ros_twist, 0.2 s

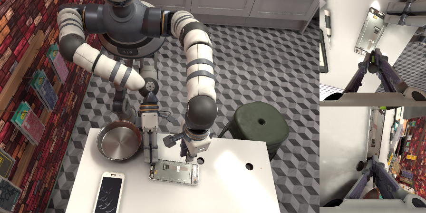R 579 156 23, 82 11 -55, 55 8 83, 0. L 586 273 85, 1 -1 -100, -92 -39 0, 10. Camera 891 196 745, -59 -3 -81, -8 100 2

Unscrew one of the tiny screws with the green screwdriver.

right_twist: {linear: {x: 0.000, y: 0.000, z: 0.000}, angular: {x: 0.00, y: 0.00, z: 0.00}}
right_gripper: {position: 0.000}
left_twist: {linear: {x: -0.001, y: 0.000, z: 0.000}, angular: {x: -0.02, y: 0.01, z: 2.05}}
left_gripper: {position: 0.000}
